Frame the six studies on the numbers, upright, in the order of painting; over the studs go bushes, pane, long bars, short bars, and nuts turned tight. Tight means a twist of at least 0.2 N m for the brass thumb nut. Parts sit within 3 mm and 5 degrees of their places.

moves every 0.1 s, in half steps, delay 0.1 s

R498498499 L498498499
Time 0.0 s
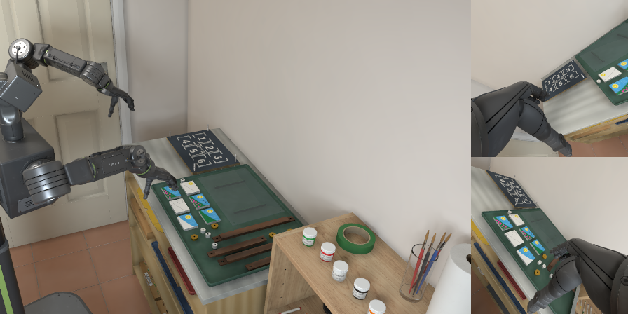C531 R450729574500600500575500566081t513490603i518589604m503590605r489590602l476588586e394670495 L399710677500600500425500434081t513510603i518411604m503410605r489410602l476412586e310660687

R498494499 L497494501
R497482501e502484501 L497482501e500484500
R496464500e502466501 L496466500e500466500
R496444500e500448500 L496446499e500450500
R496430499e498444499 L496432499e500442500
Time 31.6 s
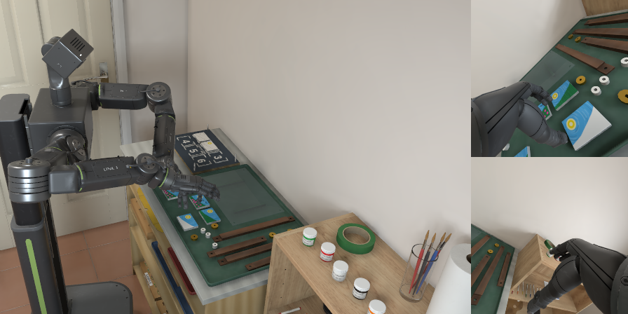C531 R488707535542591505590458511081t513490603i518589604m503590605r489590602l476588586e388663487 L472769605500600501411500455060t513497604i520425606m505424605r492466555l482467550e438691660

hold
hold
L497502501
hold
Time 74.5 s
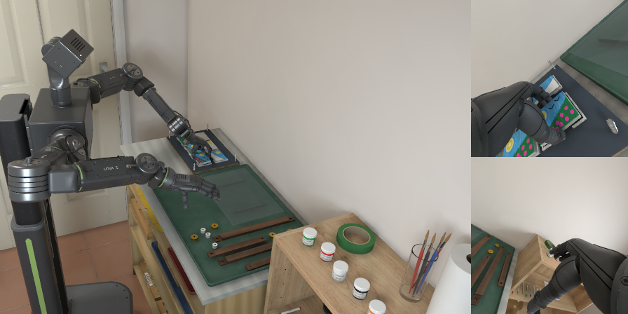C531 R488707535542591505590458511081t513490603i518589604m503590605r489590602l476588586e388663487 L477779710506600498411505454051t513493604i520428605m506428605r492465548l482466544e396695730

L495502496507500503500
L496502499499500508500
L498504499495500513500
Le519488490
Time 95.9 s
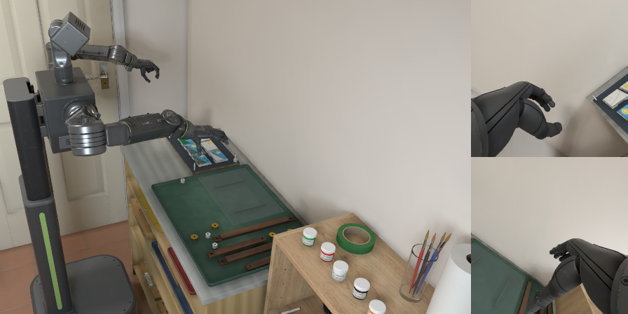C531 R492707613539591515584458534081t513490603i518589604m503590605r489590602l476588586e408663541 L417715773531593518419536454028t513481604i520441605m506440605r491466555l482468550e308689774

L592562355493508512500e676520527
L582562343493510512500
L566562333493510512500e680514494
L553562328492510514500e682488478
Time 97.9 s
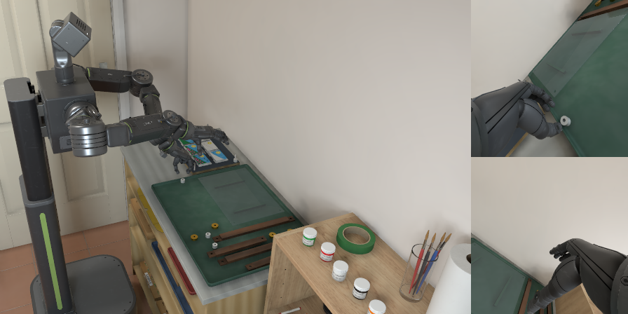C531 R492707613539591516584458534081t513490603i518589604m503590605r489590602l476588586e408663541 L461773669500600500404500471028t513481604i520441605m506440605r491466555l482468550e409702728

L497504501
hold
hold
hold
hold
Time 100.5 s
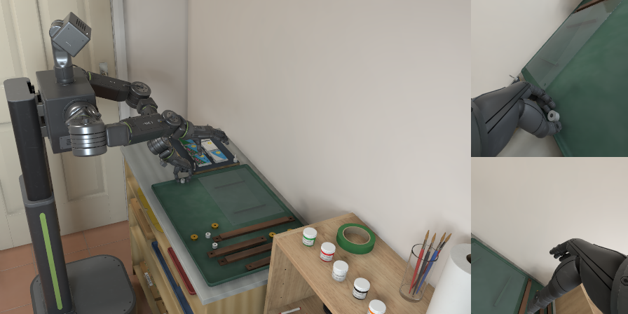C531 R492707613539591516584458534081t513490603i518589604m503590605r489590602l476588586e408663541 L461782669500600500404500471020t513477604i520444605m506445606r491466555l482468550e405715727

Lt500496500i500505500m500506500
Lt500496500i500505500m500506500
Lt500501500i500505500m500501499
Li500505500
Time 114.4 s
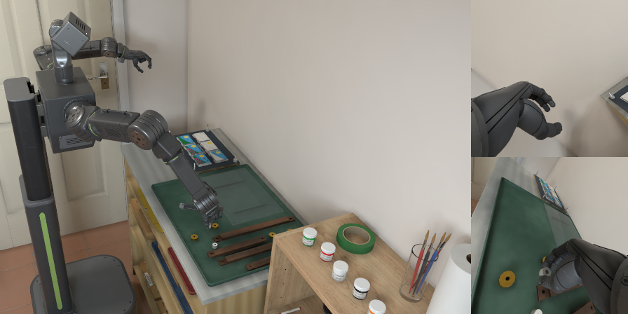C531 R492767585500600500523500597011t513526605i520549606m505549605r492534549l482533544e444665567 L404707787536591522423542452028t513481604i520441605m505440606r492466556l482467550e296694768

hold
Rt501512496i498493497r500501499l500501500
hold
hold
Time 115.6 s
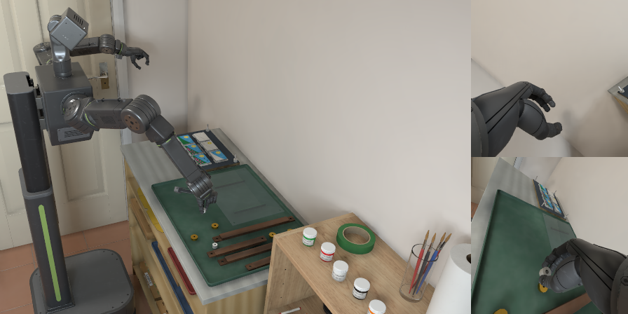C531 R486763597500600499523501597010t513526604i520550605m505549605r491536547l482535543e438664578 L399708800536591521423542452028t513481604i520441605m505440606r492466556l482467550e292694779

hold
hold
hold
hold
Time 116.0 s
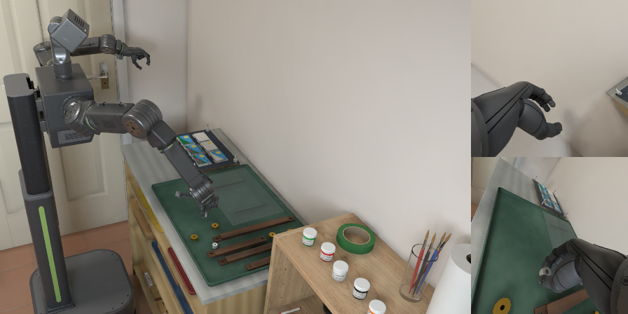C531 R487765594500600500523500597010t513526604i520550605m505549605r491536547l482535543e438664577 L401707796536591522423542453028t513481604i520441605m505440606r492466556l482467550e292694779

hold
hold
hold
Re489506483
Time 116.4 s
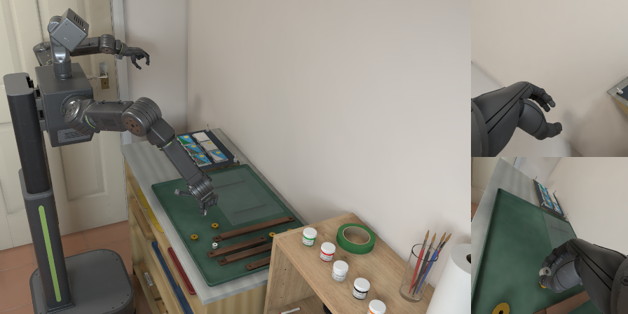C531 R487764594500600500523500597010t513526604i520550605m505549605r491536547l482535543e438664577 L400707797536591522423542453028t513481604i520441605m505440606r492466556l482467550e292694779

Re479516464
Re469526447
Re464532443
Re464538443
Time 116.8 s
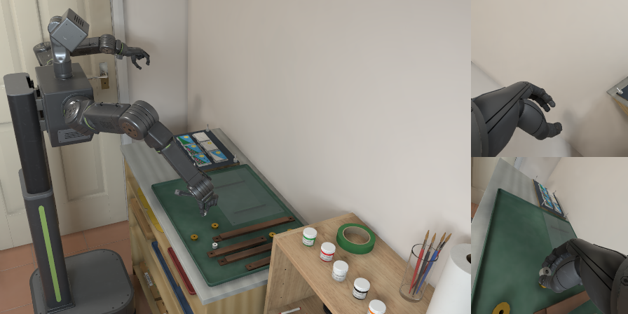C531 R487764594500600500523500597010t513526604i520550605m505549605r491536547l482535543e434667571 L400707797536591522423542453028t513481604i520441605m505440606r492466556l482467550e292694779

Re462540447
Re464546450
Re464548454
Re465554457
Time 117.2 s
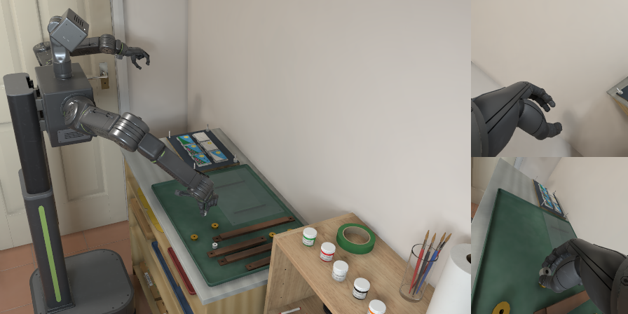C531 R487764594500600500523500597010t513526604i520550605m505549605r491536547l482535543e429673562 L400707797536591522423542453028t513481604i520441605m505440606r492466556l482467550e292694779

Re465560459
R498498499e465562463
Re465564467
Re467564474
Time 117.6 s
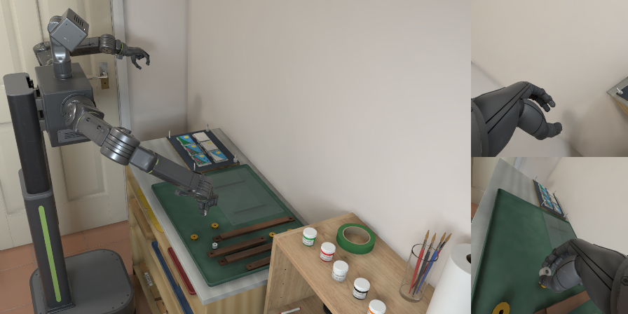C531 R487764594500600500523500597010t513526604i520550605m505549605r491536547l482535543e423683556 L400707797536591522423542453028t513481604i520441605m505440606r492466556l482467550e292694779

R496498505e478552485
R492500514e486532491
R485500539500498500500
R475500576
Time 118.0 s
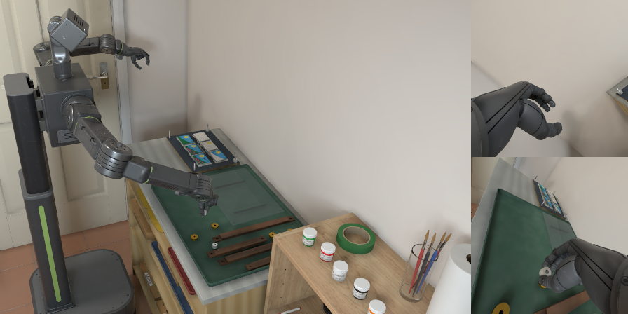C531 R487764595500600500523500597010t513526604i520550605m505549605r491536547l482535543e420689554 L400707797536591522423542453028t513481604i520441605m505440606r492466556l482467550e292694779

R463500614500496500500e489556496
R454498643500496500500t500512496e492592503
R449496660501494498500
R447494670501494498500
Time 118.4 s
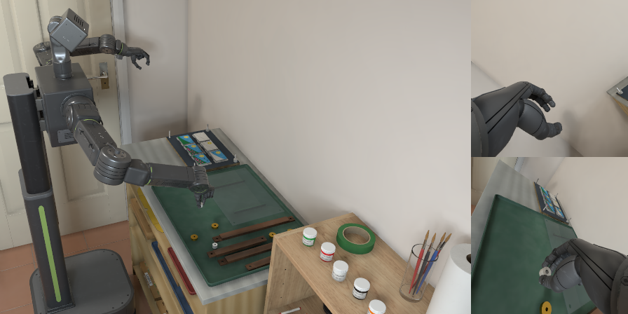C531 R481765613499600500521500598010t512526604i520550605m505549605r491536547l482535543e419700554 L400707797536591522423542453028t513481604i520441605m505440606r492466556l482467550e293694779

R448496675501494498500
R448496675
R446496674501496498500
R446496674503494499500
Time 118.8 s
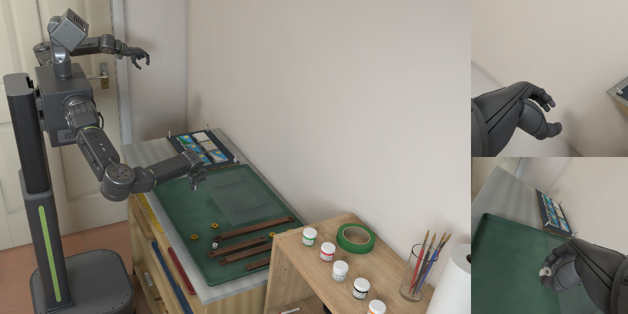C531 R474765636499600500518501598010t512526604i520550605m505549605r491536547l482535543e422714560 L400707797536591522423542453028t513481604i520441605m505440606r492466556l482467550e293694779

R444496673503494499500
R445498672503494499500
R445498672501494498500
R445498672500494500500
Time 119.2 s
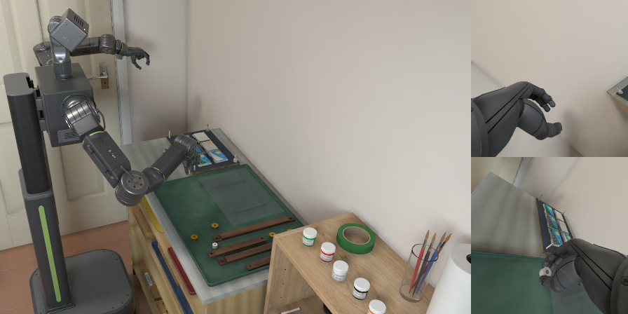C531 R465765664500600500515500599010t512526604i520550605m505549605r491536547l482535543e429730576 L400707797536591522423542452028t513481604i520441605m505440606r492466556l482467550e292694779

R445496672500494500500e521574664
R444496673e500576678
R445496672503494499500e483570684
R443498671e473552682
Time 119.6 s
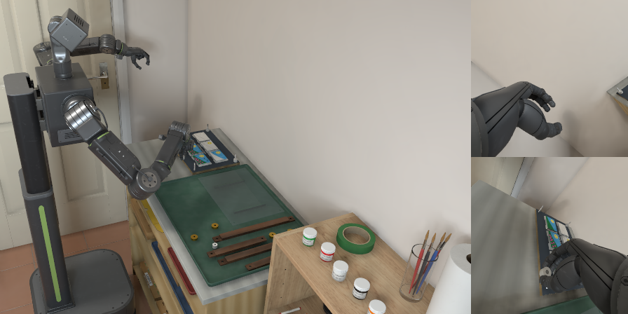C531 R456764695499600499512501599010t512526604i520550605m505549605r491536547l482535543e433744608 L400707797536591522423542452028t513481604i520441605m505440606r492466556l482467550e292694779

R443498671503494499500e469530676
R443500671501494498500e466508671
R446500670501494498500e467490665
R446500670501494498500
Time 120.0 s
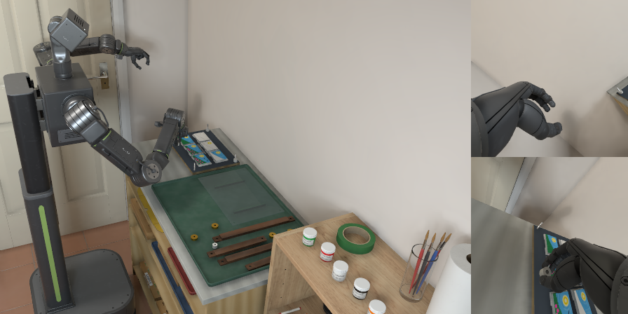C531 R447764722500600500509500600010t512526604i520550605m505549605r491536547l482535543e428747636 L400707797536591522423542452028t513481604i520441605m505440606r492466556l482467550e292694779

R447500666
R449504656502494501500
R456512631e473448610
R469524593e482458575
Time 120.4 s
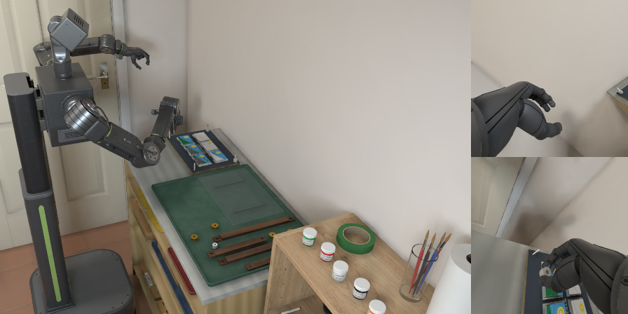C531 R439764748500600499506501600010t512526604i520550605m505549605r491536547l482535543e423740658 L400707797536591522423542452028t513481604i520441605m505440606r492466556l482467550e292694779

R482530553503498499500e489474541
R491524522e494490517
hold
hold
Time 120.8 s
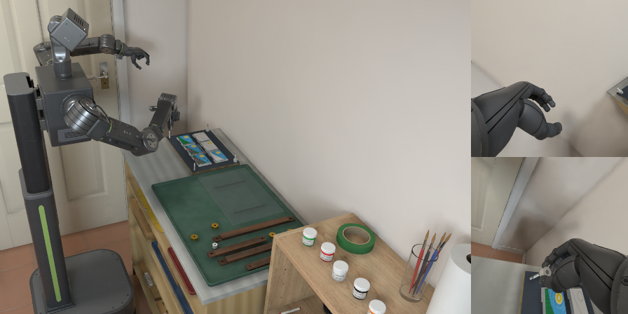C531 R436768758500600500505500600010t512526604i520550605m505549605r491536547l482535543e421737663 L400707797536591522423542453028t513481604i520441605m505440606r492466556l482467550e292694779

hold
hold
hold
hold
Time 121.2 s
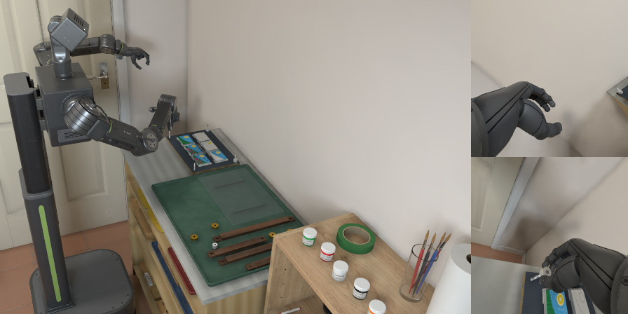C531 R436769758500600500505500600010t512526604i520550605m505549605r491536547l482535543e421737663 L400707797536591522423542452028t513481604i520441605m505440606r492466556l482467550e292694779

R501498496
R502498494
hold
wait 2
R497502497
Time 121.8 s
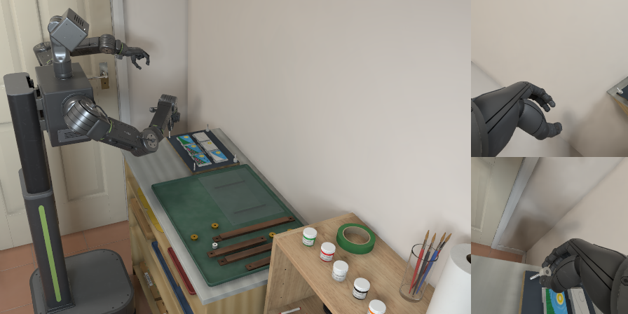C531 R436768758500600500505500600010t512526604i520550605m505549605r491536547l482535543e422737663 L400707797536591522423542453028t513481604i520441605m505440606r492466556l482467550e292694779

R495508496
R495512496
R497514497
R497510497
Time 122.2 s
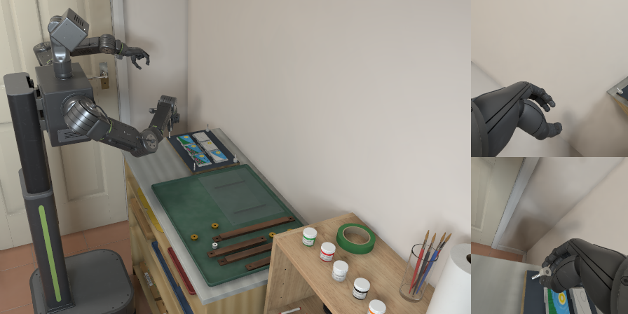C531 R435770758500600500505500600010t512526604i520550605m505549605r491536547l482535543e421738662 L400707797536591522423542453028t513481604i520441605m505440606r492466556l482467550e292694779

Rt502512496
hold
hold
hold
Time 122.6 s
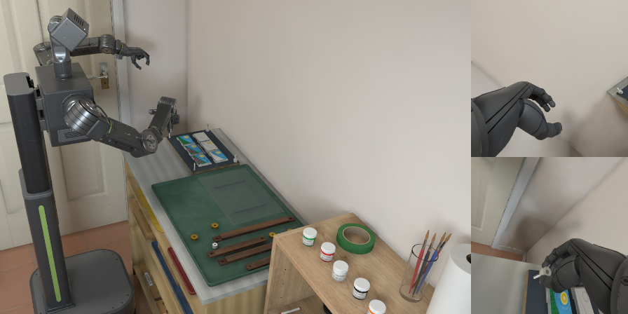C531 R435771758500600500505500600010t513527604i520550605m505549605r491536547l482535543e421738662 L400707797536591522423542452028t513481604i520441605m505440606r492466556l482467550e292694779

R499516497e504496500
R499532497e505498498
R499544497e505498498
R501546498e503500499
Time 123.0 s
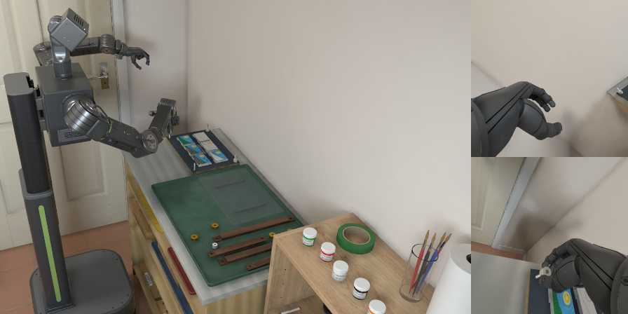C531 R435775758500600500505500600010t513527604i520550605m505549605r491536547l482535543e422738662 L400707797536591522423542453028t513481604i520441605m505440606r492466556l482467550e292694779

R499534497e502500501
R501522496
hold
hold
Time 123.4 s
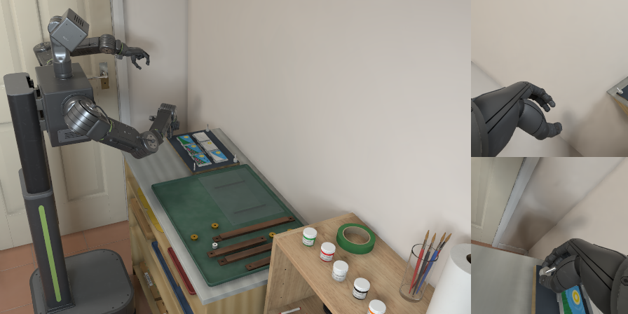C531 R435780758500600500505500600010t513527604i520550605m505549605r491536547l482535543e422738661 L400707797536591522423542452028t513481604i520441605m505440606r492466556l482467550e292694779

hold
Rt501509498i499494499m500497499
Rt500503499i500498499m500499499
Rt500499500i500501500m500501500
Rt500499500i500502500m500501500
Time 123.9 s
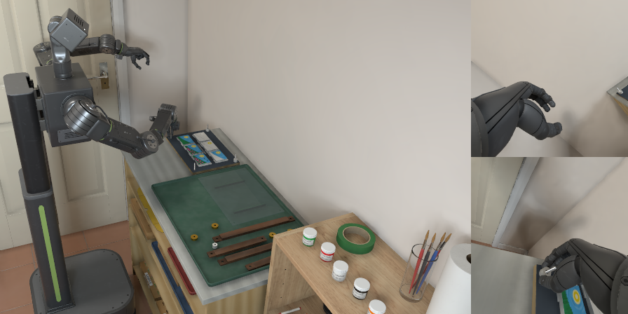C531 R436780758500600500505500600012t513526604i520550606m505550605r491536547l482535543e422738661 L400707797536591522423542453028t513481604i520441605m505440606r492466556l482467550e292694779

Rt500499500i500503500m500502500
Rt500498500i500503500m500503500
Rt500494500i500508500m500508500r500499501l500500501
Rt500492500i500510500m500508500
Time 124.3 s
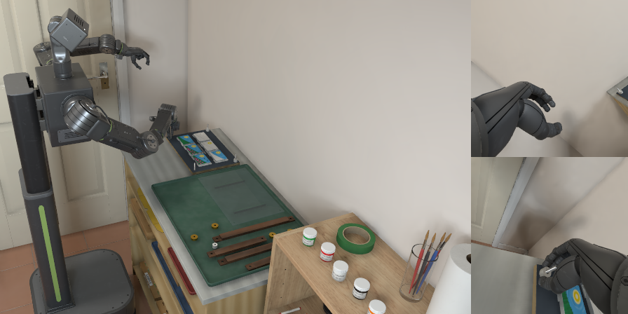C531 R436780758500600500505500600016t512524604i520552605m505553605r491536547l482535543e422738661 L400707797536591522423542453028t513481604i520441605m505440606r492466556l482467550e292694779

Rt500491500i500510500r500498505l501498504
Ri500503500r500499504l501497504
R499498497t501495500i500499500l501499505
R499492497t500501500r500500505l500500504
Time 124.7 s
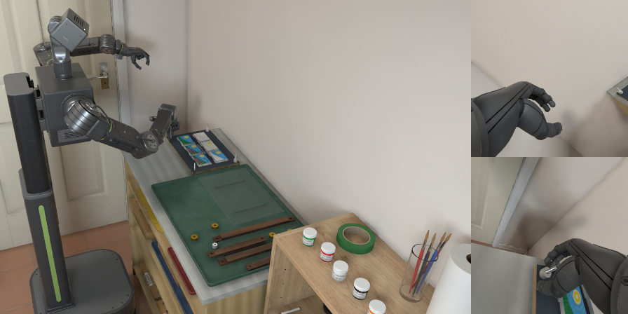C531 R435780758500600500505500600033t512515604i520562605m505559605r491534551l482533547e422738661 L400707797536591522423542453028t513481604i520441605m505440606r492466556l482467550e292694779

R499480497t500506500m500499500r500500504
R499454497t500512499i500498499m500496499r500500501l501500500e498496506
R498428495t501514498i499496499m500494499r500500498l501500498e495496507
R499406485503500499500t500499500i500500501m501502500r500500501l500500501e495502502
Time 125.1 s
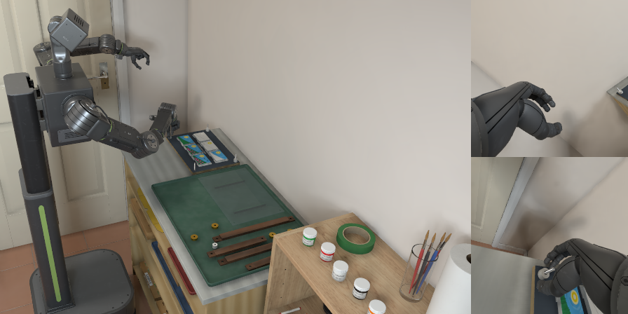C531 R435776758500600500505500600023t513522604i520559605m505557605r491534554l482533549e422738662 L400707797536591522423542453028t513481604i520441605m505440606r492466556l482467550e292694779

R504396467508500497500i500501501e499512487
R509402431516500493500m500504501r500500502e505536448
R516416392523500492500i500501500e509554409
R521430362528500489500e512564374
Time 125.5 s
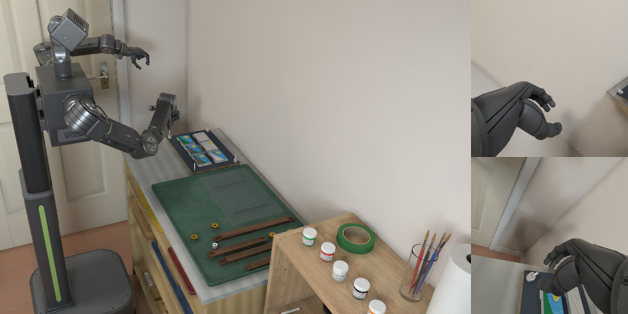C531 R436761753502600505505495600027t512520604i520559606m505560605r491534556l482533550e422743655 L400707797536591522423542452028t513481604i520441605m505440606r492466556l482467550e292694779

R523440344531500486500e515558349
R524446338534500485500e511548337
R522450337534500485500e504538332
R520452343533498487500e494526337
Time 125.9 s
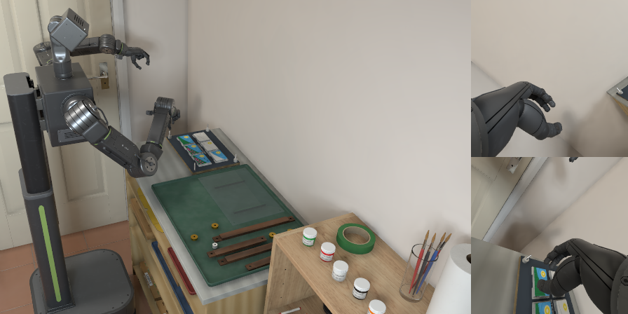C531 R441751730509597523504477597028t512519604i520560606m505560605r491534556l482533550e424751631 L400707797536591522423542453028t513481604i520441605m505440606r492466556l482467550e292694779

R517456356528498487500e487514349
R513466389521498491500
R509476426516500493500
R504488461
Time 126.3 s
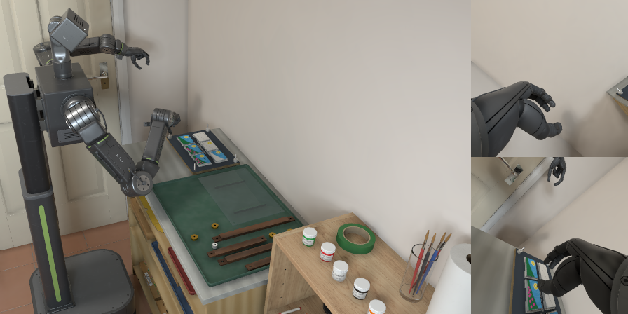C531 R444744709515592537502462593028t512519604i520560606m505560605r491534556l482533550e422753611 L400707797536591522423542453028t513481604i520441605m505440606r492466556l482467550e292694779

hold
hold
hold
hold
